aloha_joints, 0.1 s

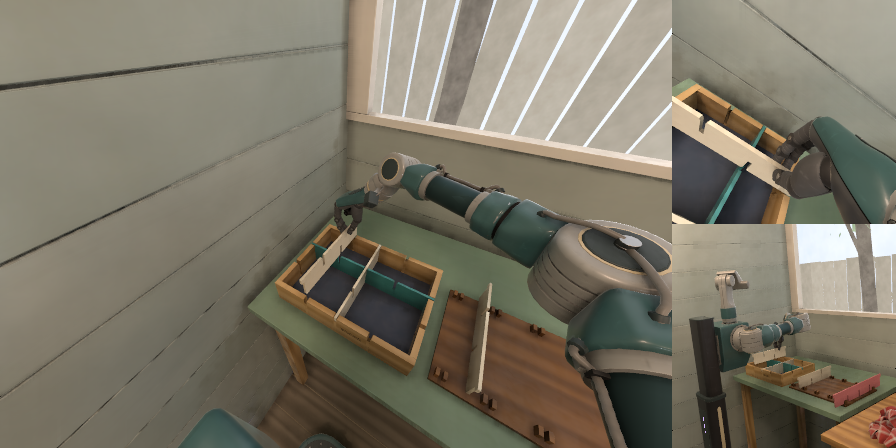R joints 94 -3 -98 60 121 -55 -34, 531 254 145, -9 0 -100, 0 100 0, 1, tips 14 38 124, 23 54 125, 6 54 125, -10 42 56, -22 42 51. Torso joints 664. Base. Camera 126 43 573, 64 39 -67, 52 -86 0
[1.637, -0.055, -1.704, 1.056, 2.118, -0.959, -0.589, 0.01, 0.014, 0.038, 0.124, 0.023, 0.054, 0.125, 0.006, 0.054, 0.125, -0.010, 0.042, 0.056, -0.022, 0.042, 0.051, 0.664, 0.000, 0.000, 0.000]

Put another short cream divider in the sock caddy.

[1.619, -0.054, -1.676, 1.048, 2.107, -0.980, -0.608, 0.00, 0.015, 0.057, 0.117, 0.022, 0.046, 0.122, 0.005, 0.043, 0.120, -0.011, 0.043, 0.056, -0.021, 0.041, 0.051, 0.662, 0.000, 0.000, 0.000]
